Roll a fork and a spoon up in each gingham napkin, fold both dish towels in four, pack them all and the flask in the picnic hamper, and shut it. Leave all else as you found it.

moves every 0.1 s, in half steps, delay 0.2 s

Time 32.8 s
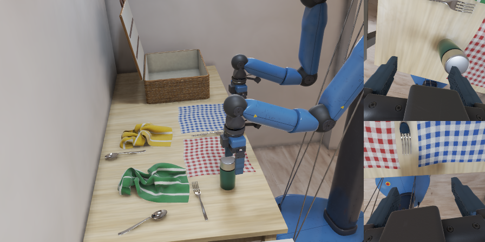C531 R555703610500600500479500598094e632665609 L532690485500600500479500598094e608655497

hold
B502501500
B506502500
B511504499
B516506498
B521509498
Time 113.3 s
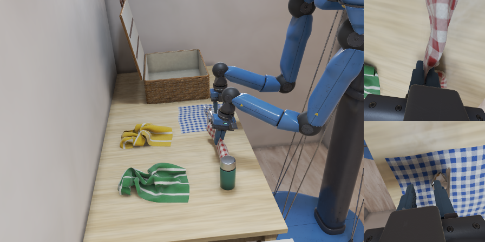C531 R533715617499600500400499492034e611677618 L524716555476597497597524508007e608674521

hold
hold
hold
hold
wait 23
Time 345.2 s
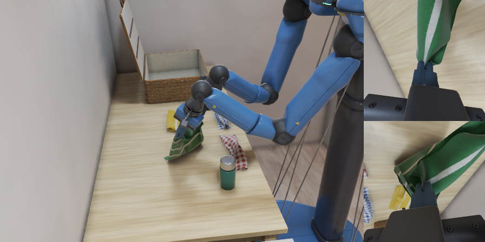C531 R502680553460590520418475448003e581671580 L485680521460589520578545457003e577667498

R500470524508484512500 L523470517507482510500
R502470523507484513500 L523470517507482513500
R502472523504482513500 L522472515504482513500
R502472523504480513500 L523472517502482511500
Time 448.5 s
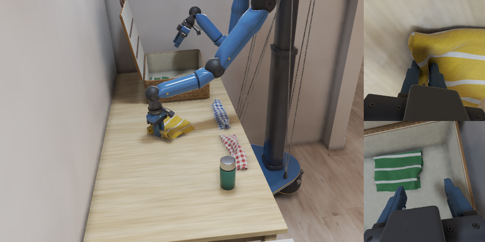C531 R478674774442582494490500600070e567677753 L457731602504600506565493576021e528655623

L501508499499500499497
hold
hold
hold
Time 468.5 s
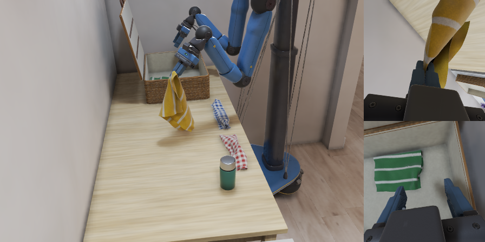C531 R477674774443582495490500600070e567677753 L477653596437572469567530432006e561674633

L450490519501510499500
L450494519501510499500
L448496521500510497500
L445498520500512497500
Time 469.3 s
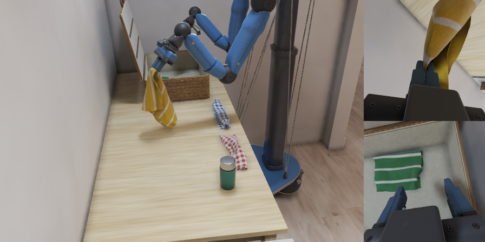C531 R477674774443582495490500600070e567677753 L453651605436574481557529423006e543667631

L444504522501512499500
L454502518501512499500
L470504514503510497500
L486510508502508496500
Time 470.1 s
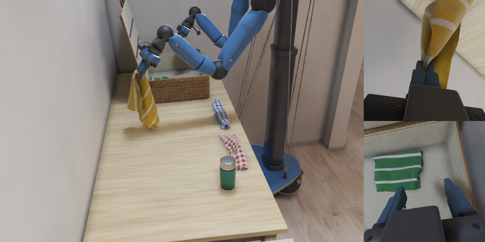C531 R477674774443582494490500600070e567677753 L438656612439578491548528417006e533661631

L534548504502494490500
L535544506502492490500
L539542504502492490500
L542540505502492490500
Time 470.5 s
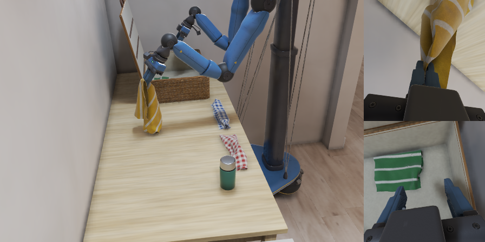C531 R477674774443582494490500600070e567677753 L444667613444582490552526419006e540665633

L544540506503490489500
L544538506503490489500
L541540506503490489500
L541542506503486489500
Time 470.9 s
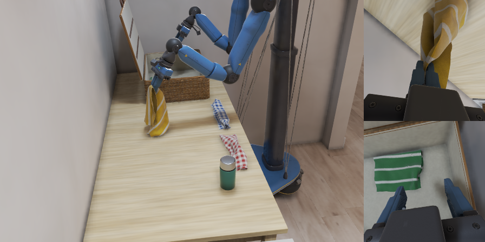C531 R477674774443582494490500600070e567677753 L454677614451586488560523423006e547669635

L541540506503484489500
L541540506503484489500
L539540507506484489500
L541538506506484489500
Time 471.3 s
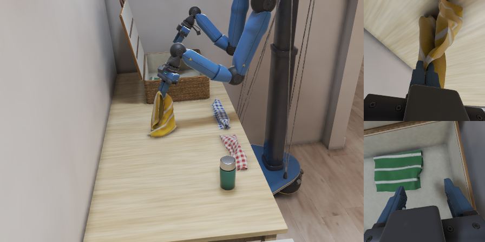C531 R477674774443582494490500600070e567677753 L462686616460590485569520431006e554672637

L541538506505484487500
L538538506503484489500
L535536506505484490500
L534534504506484492500
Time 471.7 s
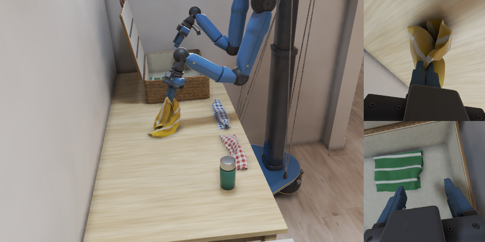C531 R477674774443582494490500600070e567677753 L471694617469594484579516441006e559674638

L534534504506484492500
L532532506506482492500
L532532506506482492500
L531530504505484493500
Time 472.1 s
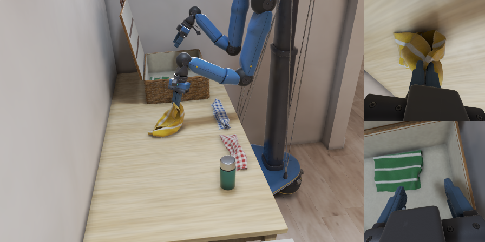C531 R477674774443582494490500600070e567677753 L480703618479597485588512453006e566676639

L531530504505484493500
L529530505507482493500
L529530505507482493500
L530528503506482492500
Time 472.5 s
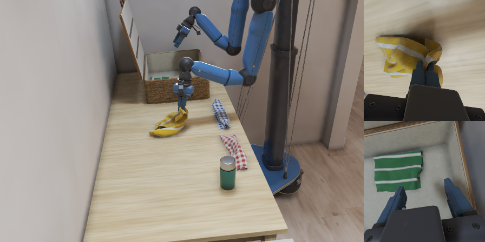C531 R477674774443582494490500600070e567677753 L486709619485598486593510464006e569676640

L530526503505484493500
L529526505506484495500
L529526505509482495500
L528524504509482495500
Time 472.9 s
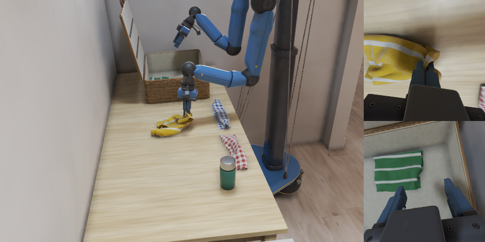C531 R477674774443582494490500600070e567677753 L492716620491599489597506477006e573677640

L528524504509484495500
L528524504509484495500
L525520504506484495500
L522516504506486495500
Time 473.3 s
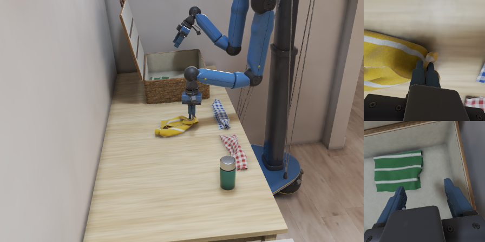C531 R477674774443582494490500600070e567677753 L499721621496600495600503491006e577677641

L518514502506490497500
L514510501504492499500
L508504500
hold
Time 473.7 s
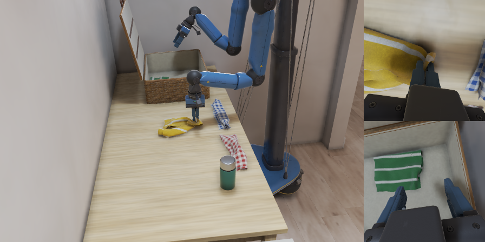C531 R477674774443582494490500600070e567677753 L503725622499600499600501500006e580678641

hold
hold
hold
hold
L500500500
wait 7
L497498500
L487482501497500506500
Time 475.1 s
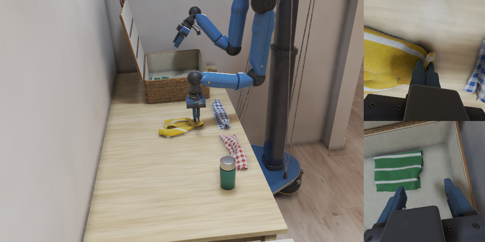C531 R477674774443582494490500600070e567677753 L504725622500600500600500501006e581678641

L474464502493500510500
L462448503488498516500
L452434504485498522500
L449430506485500525500
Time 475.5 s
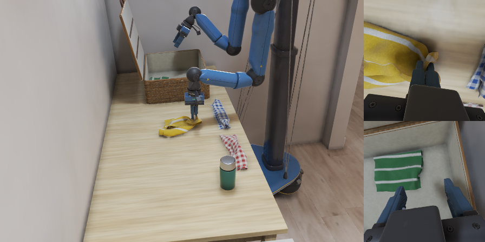C531 R477674774443582495490500600070e567677753 L500720622494600496600506502006e580678641

L450430508485502525500
L453432508483500523500
L453432508483500523500
L454432509482502519500
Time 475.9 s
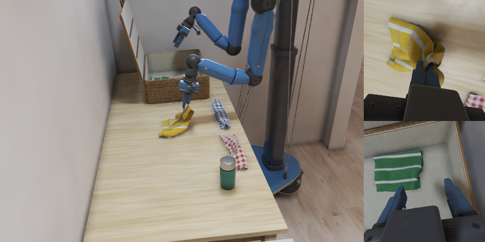C531 R477674774443582495490500600070e567677753 L489704623476596484597524500006e577677641

L456432511478504515500
L456432514474506513500
L455434517474508513500
L457434518474508513500
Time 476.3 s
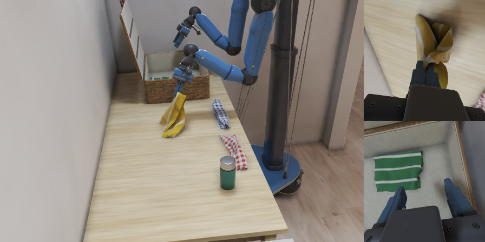C531 R477674774443582495490500600070e567677753 L479689626463588471593537493006e571677642

L458434520473506512500
L460434521474506510500
L460436521475508512500
L461438520474508513500
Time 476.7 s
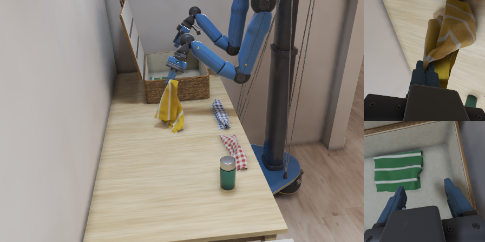C531 R477674774443582495490500600070e567677753 L469675630454577456588542480006e563675645

L464438520474506513500
L465438518474506513500
L467442517473508512500
L470444517474508510500
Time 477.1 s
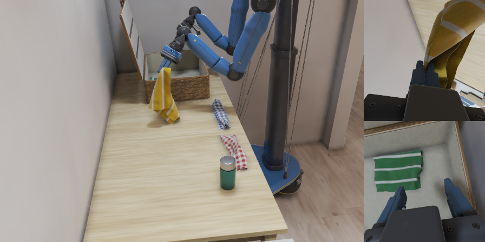C531 R477674774443582495490500600070e567677753 L460661634444562445583545467006e556673650

L471446516476510509500
L471448513476514506500
L474450513474516505500
L474452513474516505500
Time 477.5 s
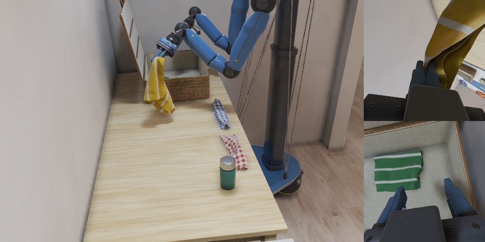C531 R477674774443582495490500600070e567677753 L454649638436546438577542452006e551671654

L474452513477516505500
L475454515477516505500
L477454513474516505500
L477456513474516505500
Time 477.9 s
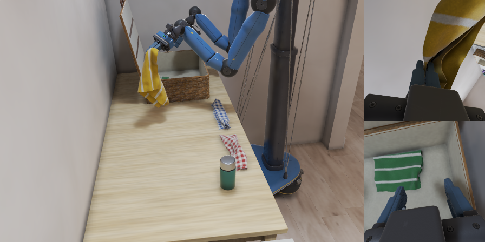C531 R477674774443582495490500600070e567677753 L448638641428533439569534436006e549669655

L478456515476516503500
L480458513476516503500
L481460512476516506500
L483460511476516506500
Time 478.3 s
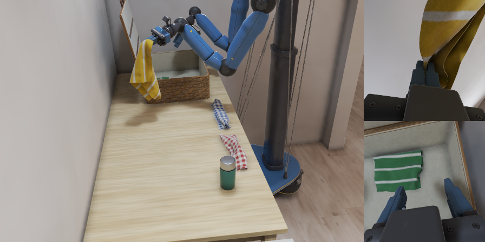C531 R477674774443582494490500600070e567677753 L443628644420520444560522423006e547668656

L483462511476516503500
L485466511479516503500
L488472508480514505500
L491478505484510504500
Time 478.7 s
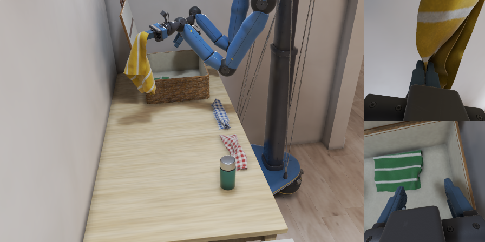C531 R477674774443582494490500600070e567677753 L438620646413508451549509413006e546668656

L496484504489508502500
L497492503493504501500
L500498500
hold
